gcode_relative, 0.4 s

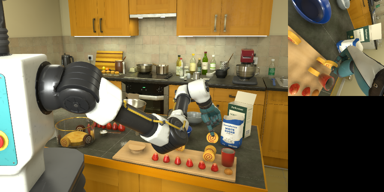R 461 -627 118, -35 -27 -90, 90 -35 -25, 1, tips 15 35 124, 16 58 125, 7 44 67, -10 40 59, -21 40 54. Base. Camera -563 -351 557, 97 2 -25, 2 -100 -1

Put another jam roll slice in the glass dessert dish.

G91 G1 X36.0 Y98.7 Z18.4 A2.6 B4.1 C4.6 S0.0
M100 (middle) 0.1 0.3 -4.2
M100 (ring) -0.9 1.6 -1.7
M100 (little) -0.5 1.2 -2.2
